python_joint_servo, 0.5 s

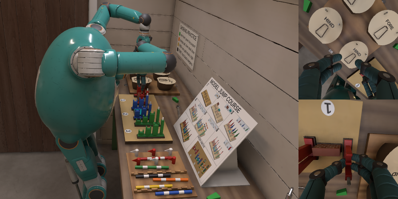R joints 100 9 -77 97 82 -85 12, 300 158 78, 8 6 -100, -11 99 5, 5, tips 0 -10 145, 12 12 146, -12 10 147. L joints 88 103 -68 132 -72 86 4, 316 332 189, 1 0 -100, 70 -72 1, 28, tips 0 23 145, 12 -22 146, -12 -22 147. Torso joints 479. Base. Camera 59 -1272 685, 18 89 -42, 98 -16 9
right.servo_j([1.738, 0.162, -1.338, 1.698, 1.429, -1.481, 0.206])
right.gripper.move(0.005)
right.move_thumb(0.000, -0.010, 0.145)
right.move_index(0.012, 0.012, 0.146)
right.move_middle(-0.012, 0.010, 0.147)
left.servo_j([1.540, 1.800, -1.187, 2.297, -1.261, 1.497, 0.065])
left.gripper.move(0.028)
left.move_thumb(0.000, 0.023, 0.145)
left.move_index(0.012, -0.022, 0.146)
left.move_middle(-0.012, -0.022, 0.147)
torso.move(0.479)
base.move(0.000, 0.000, 0.000)

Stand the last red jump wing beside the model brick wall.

right.servo_j([1.736, 0.160, -1.341, 1.699, 1.426, -1.479, 0.208])
right.gripper.move(0.014)
right.move_thumb(0.000, -0.015, 0.145)
right.move_index(0.012, 0.017, 0.146)
right.move_middle(-0.012, 0.016, 0.147)
left.move_thumb(0.000, 0.024, 0.145)
